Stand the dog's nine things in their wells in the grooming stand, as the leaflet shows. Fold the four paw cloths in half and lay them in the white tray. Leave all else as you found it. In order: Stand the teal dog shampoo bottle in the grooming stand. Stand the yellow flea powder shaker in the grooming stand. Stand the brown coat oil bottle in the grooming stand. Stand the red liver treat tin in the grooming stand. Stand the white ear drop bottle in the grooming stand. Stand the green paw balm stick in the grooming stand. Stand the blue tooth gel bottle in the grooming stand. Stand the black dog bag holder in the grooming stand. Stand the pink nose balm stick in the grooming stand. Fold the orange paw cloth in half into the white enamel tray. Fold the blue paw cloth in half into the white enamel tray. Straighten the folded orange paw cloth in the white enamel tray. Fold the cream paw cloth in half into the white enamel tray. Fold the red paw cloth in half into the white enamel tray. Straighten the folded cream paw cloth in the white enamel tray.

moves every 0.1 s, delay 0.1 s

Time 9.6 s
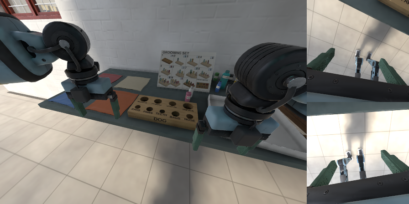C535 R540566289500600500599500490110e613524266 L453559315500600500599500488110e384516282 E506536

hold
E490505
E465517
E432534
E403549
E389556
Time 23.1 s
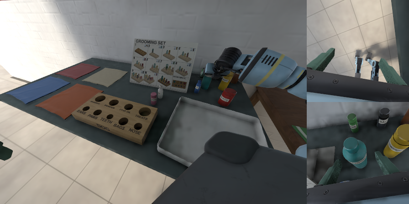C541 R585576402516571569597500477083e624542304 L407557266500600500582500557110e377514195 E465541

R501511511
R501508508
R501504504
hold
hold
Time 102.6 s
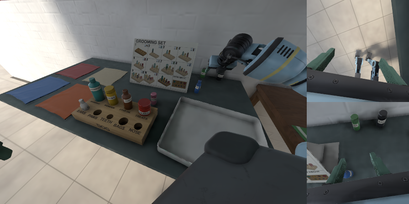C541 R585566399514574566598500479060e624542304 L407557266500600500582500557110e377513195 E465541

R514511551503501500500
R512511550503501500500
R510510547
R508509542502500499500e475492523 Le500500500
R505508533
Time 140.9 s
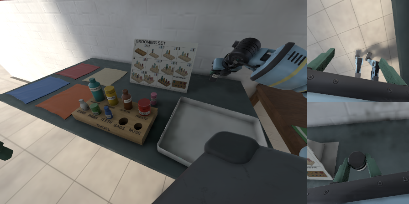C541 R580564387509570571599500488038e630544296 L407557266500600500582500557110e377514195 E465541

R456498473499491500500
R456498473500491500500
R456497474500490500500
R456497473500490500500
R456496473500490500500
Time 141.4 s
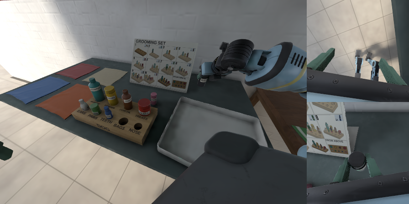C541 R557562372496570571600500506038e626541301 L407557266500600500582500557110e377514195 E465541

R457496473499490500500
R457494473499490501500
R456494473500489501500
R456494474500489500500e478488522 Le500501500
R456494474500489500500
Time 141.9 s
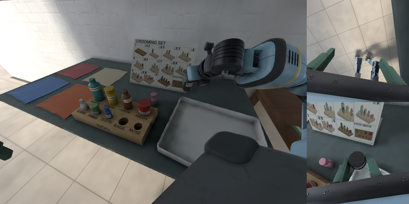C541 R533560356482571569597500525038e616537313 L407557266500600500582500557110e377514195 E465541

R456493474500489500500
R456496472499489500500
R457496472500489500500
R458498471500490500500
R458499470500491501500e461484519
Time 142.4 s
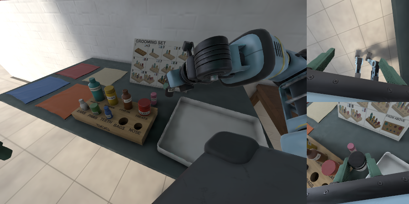C541 R509557341469571564590499544038e598529325 L407557266500600500582500557110e377514195 E465541

R458501469500491501500e459484517
R460502468500491500500e456486515
R460505470500492500500e452487512
R459508473500494500500
R465517480
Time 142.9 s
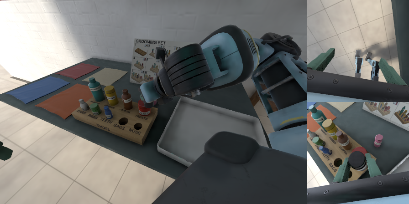C541 R487559325460571558582500557038e572521333 L407557266500600500582500557110e377514195 E465541

R474526488
R484525494
R490520497
R495511499
hold
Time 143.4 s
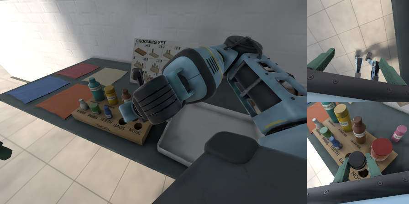C541 R476570319459571557581500558038e559526335 L407556266500600500582500557110e377514195 E465541

hold
hold
hold
R495500501
R490502502
R484504502
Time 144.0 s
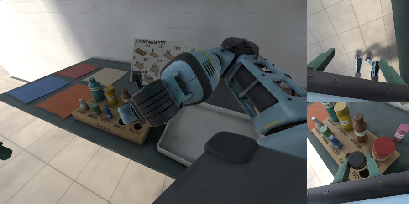C541 R474570320459571557581500559038e557526336 L407556266500600500582500557110e377514195 E465541

R481506503500499501500
R481508504
R484508503
R488507502
R492506501
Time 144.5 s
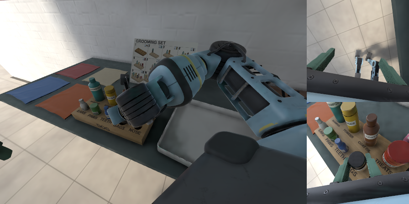C541 R465574321458571557581501559038e550529336 L407557266500600500582500557110e377514195 E465541

R496503501
hold
hold
hold
R500501500500501499500
R499502501
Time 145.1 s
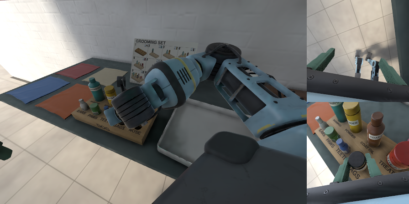C541 R464575322458571557581500559038e549529336 L407557266500600500582500557110e377514195 E465541

R499502501
R500502500
R500503500
R500503500
R500504500
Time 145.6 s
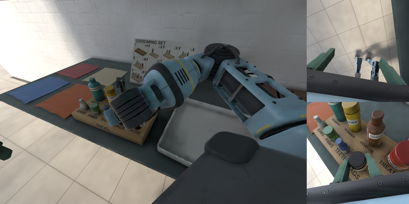C541 R463576322459571557581500558038e548530336 L407557266500600500582500557110e377514195 E465541

R501504500
R501503500
R500501500
hold
hold
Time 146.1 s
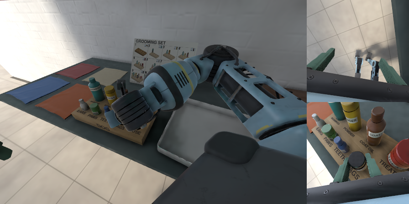C541 R463578322459571557581500558038e548531336 L407557266500600500582500557110e377514195 E465541

R500504500
R500508500
R500510500
R500509500
R500507500
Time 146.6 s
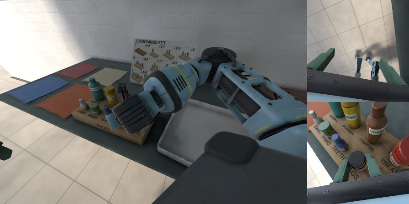C541 R463582322459571557581500558038e548533336 L407557266500600500582500557110e377514195 E465541

R500506500
R500504500
R500503500
hold
hold
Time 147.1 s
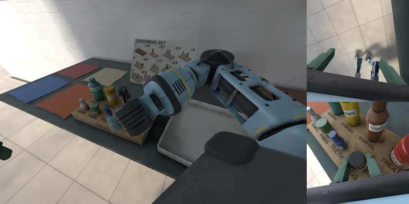C541 R463583322459571557581500558038e548534336 L407557266500600500582500557110e377514195 E465541

R500501500500500500520
hold
R500500500
hold
hold
hold
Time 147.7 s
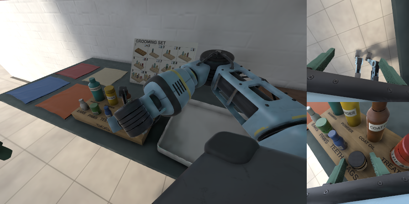C541 R463584322459571557581500558058e548534336 L407557266500600500582500557110e377514195 E465541

R504492494e500490499
R509484487e501486499
R516476479
R521471477
R523465489498499498500
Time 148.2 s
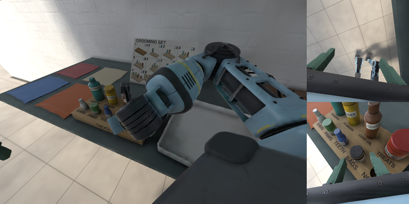C541 R470573314459571557581500559058e549527335 L408556266500600500582500557110e377513195 E465541

R524465504494498496500
R523470519491498493500
R522478530490497492500
R524488536490496493500
R527497539492495494500
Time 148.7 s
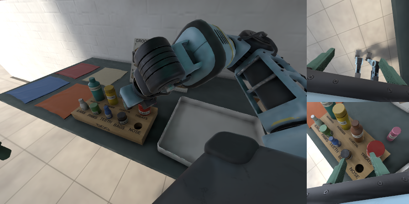C541 R483560325465583544578500563058e572523334 L408556266500600500582500557110e377513195 E465541

R529501539494495494500e542510493
R528502539495496495500e535506491
R526505540496497496500
R523509540496497496500
R519514536497497497500
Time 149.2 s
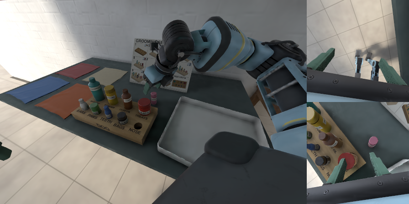C541 R497562347469590532573500569058e589529330 L408556266500600500582500557110e377513195 E465541

R515520530498498497500
R510518522
R507514515499500499500
R504507508
R501502503
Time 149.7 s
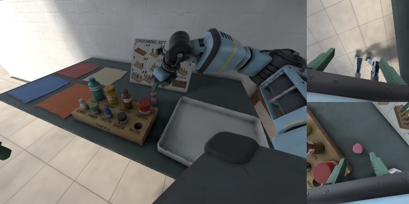C541 R502570358471591529571500570058e593533329 L407556266500600500582500557110e377513195 E465541

hold
hold
R498505501
R496510503
R495517505
R493521506
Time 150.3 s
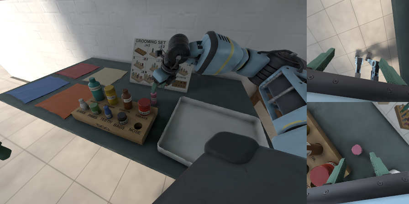C541 R501572359471591529571500570058e592534329 L407556266500600500582500557110e377513195 E465541

R493522507501500500500
R493522507
R494521507e492502503
R494518506e495502502
R495514505500500500500
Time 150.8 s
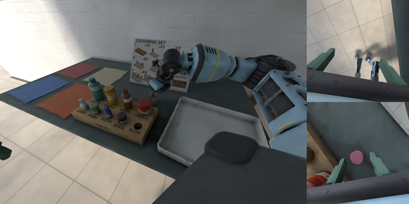C541 R497585363471591530571499570058e588538331 L407557266500600500582500557110e377513195 E465541

R497511503
hold
R500501500
hold
R500500500
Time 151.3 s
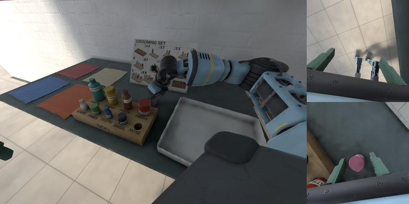C541 R496589364472591530571500570058e587539332 L407557266500600500582500557110e377514195 E465541

R500500500500500500496
hold
R500500500500500500496
hold
R500500500500500500496
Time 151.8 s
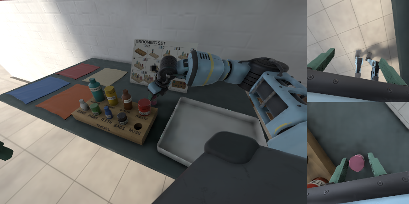C541 R496589364472591530571500570050e587539332 L407557266500600500582500557110e377514195 E465541

hold
R500500500500500500496
hold
R500500500500500500496
hold
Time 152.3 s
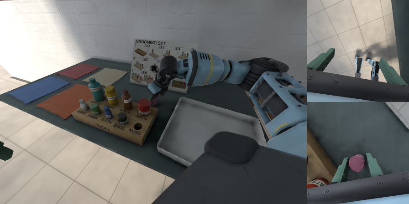C541 R496589364471591530571500570038e587539332 L407557266500600500582500557110e377514195 E465541

R500500500500500500496
hold
R500500500500500500496
hold
R500500500500500500496
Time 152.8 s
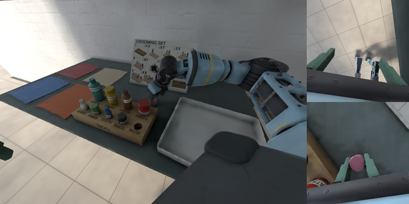C541 R496589364471591530571500570031e587539332 L407557266500600500582500557110e377514195 E465541

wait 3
R500490500
R502479499
R506469495
R510465490500501500500
R512469479500502500500
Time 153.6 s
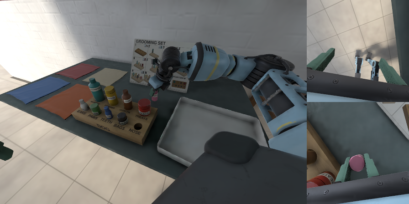C541 R498577361472591530572499570031e590536330 L407557266500600500582500557110e377514195 E465541

R512477468500503500500
R509485461500504500500
R506492458499503500500e506493496
R502496456499502500500e502491498
R499498456
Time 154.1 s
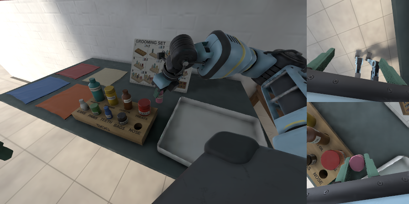C541 R503569341473591532575500566031e594531328 L407557266500600500582500557110e377514195 E465541

R494499457500501499500
R488501459500502500500
R482504465
R479505472499501500500
R481505480499501500500
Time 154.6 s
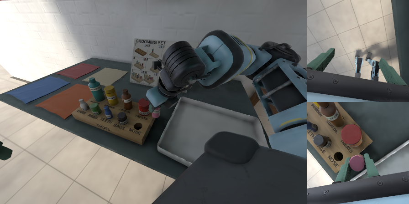C541 R496570320474591532577499564031e581528332 L407557266500600500582500557110e377514195 E465541

R485504487500501500500
R492502494
hold
R500500500
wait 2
R495501500e495496500
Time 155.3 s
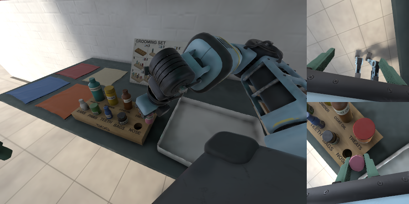C541 R492571317474591532578499563031e575527334 L407557266500600500582500557110e377514195 E465541

R490502499
R485505498
R481507498499501500500
R482509499
R484509499
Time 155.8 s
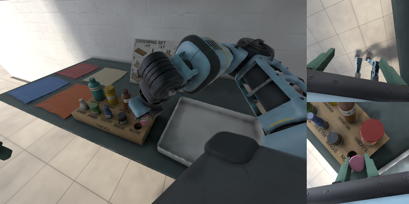C541 R485574316475591532578500562031e566527335 L407556266500600500582500557110e377514195 E465541

R488508499
R493506499
R497504499
R499501500
hold
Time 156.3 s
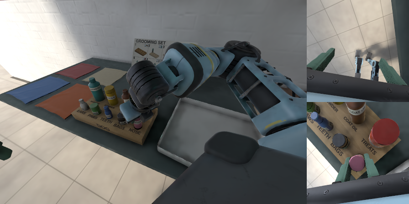C541 R480577316475591532578500562031e562528336 L407556266500600500582500557110e377514195 E465541

hold
R500500500
R500501500501499500500
R500502500
R500502499
R500502499
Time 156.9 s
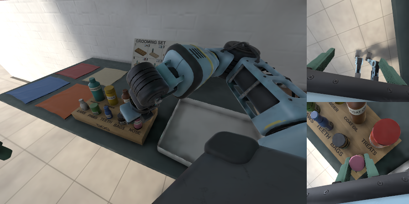C541 R480578316474591532578500563031e562528336 L407556266500600500582500557110e377514195 E465541

R500503500
R500504500
R500504500
hold
hold
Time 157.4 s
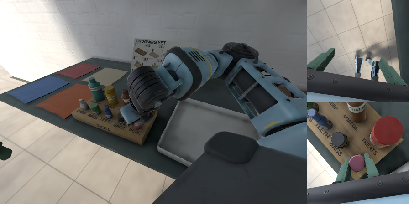C541 R480579315474591532578500563031e561529336 L407556266500600500582500557110e377514195 E465541

hold
R500504500
R500508500
R500509500
R500508500
R500508500
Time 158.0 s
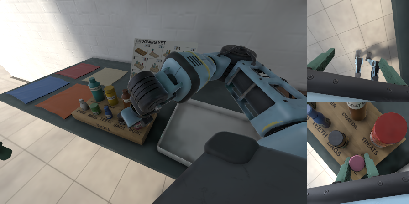C541 R480583315474591532578500563031e561531336 L407556266500600500582500557110e377514195 E465541

R500507500
R500504500
R500502500
hold
hold
R500501500500500500527
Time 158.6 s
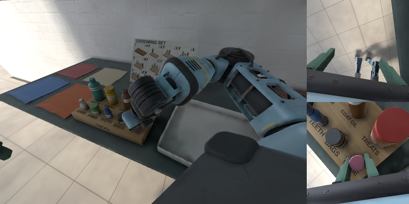C541 R480585315474591532578500563031e561533336 L407556266500600500582500557110e377514195 E465541

hold
hold
hold
hold
hold
R503492497 L501500502500497500460
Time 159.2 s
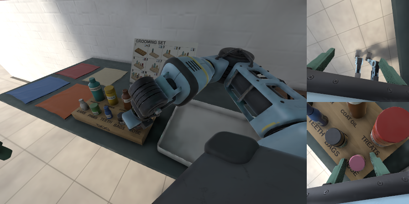C541 R480585315474591532578500563058e561533336 L407556266500600500582500557110e377514195 E465541

R506482494e503487498 L502499504500494500460e501498502
R507471491e504480497 L503498505500491499460e503495505
R507463490 L504498507500488499462
R507459491 L504498508500487499500
R506459493499501500500 L505498508500487499500
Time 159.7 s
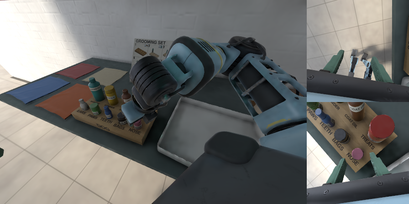C541 R484569311474591533578499563058e563523335 L409556269502600500570499571058e379512198 E465541

R502463496497505500500 L505497507500487499500
R499468499496510500500 L504497508500487499500
R497477501495513500500e493485496 L504498508500487499500
R496486502495515501500e493487496 L504498508500487499500
R495491503495516501500 L504498508500487499500
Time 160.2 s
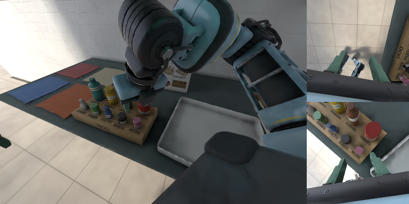C541 R484554310479593530588504547058e561514332 L412554273503600500550498586058e380510202 E465541

R495494503494516501500 L505498508500487499500
R495495503494516501500 L505498508500487499500
R495496503494516501500 L504498508500487499500
R494497503494516501500 L504498507500487500500e505493506
R494497503494516501500 L504497507500487500500e506492506
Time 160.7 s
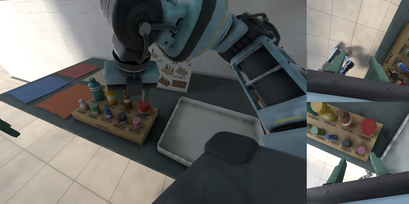C541 R481551312486596524598510517058e557513332 L414553278505600501527498596058e382508206 E465541

R494497504495516500500 L504497508500487499500e505495507
R494498504495516500500 L505498508500487499500e504497507
R492498504494516501500 L505498508500487499500e504496506
R493499504494516501500 L504498508500487499500e504496505
R493499505494516501500 L504498508500487499500
